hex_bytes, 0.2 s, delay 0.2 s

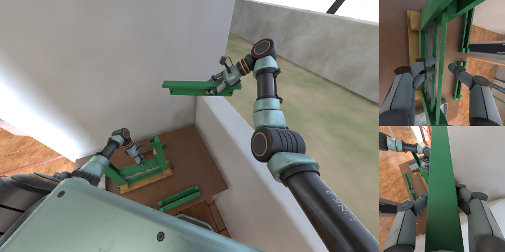R 84 331 487, -75 66 7, 8 -1 100, 14, tips 0 -15 145, 12 16 146, -12 16 146. L -300 781 340, 35 88 -32, 34 -44 -83, 24, tips 0 21 146, 12 -20 147, -12 -20 147. Base. Head 17 50. Camera 979, 0 77 64, 100 0 0

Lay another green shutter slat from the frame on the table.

7FB80C803800800800FFF8008008008008008008008008008027FC800800800800CEC800800800800800800800800800800800800800800
